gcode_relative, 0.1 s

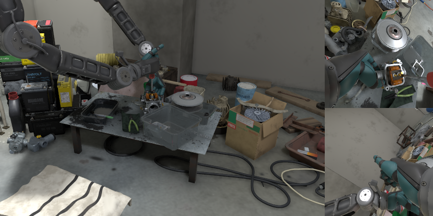R 468 93 244, 4 100 3, 100 -4 4, 0, tips 66 95 80, 22 43 67, 5 44 67, -11 40 63. L 472 72 58, -35 -73 -58, -78 -12 62, 18, tips 14 -23 124, 15 -67 125, 7 -45 63, -10 -43 55. Base. Camera 459 -1126 639, 4 89 -46, 100 -4 2

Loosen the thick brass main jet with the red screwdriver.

T1 G91 G1 X-1.6 Y0.1 Z0.0 A-0.1 B-0.2 C1.1 S0.0
T2 G91 G1 X0.0 Y0.0 Z0.0 A0.0 B0.0 C0.0 S2.5
